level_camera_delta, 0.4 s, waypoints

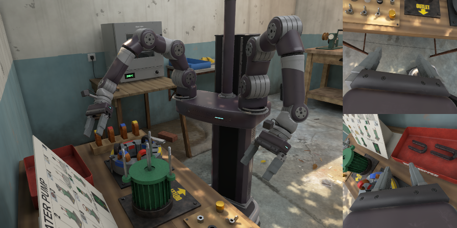R -319 381 861, -13 61 -78, -92 21 33, 49. L 255 456 690, -60 75 -27, -40 2 92, 94. Base. Camera 532, -2 35 94, 100 5 0

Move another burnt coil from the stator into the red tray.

R565503500504471518500 L500500500500500500500
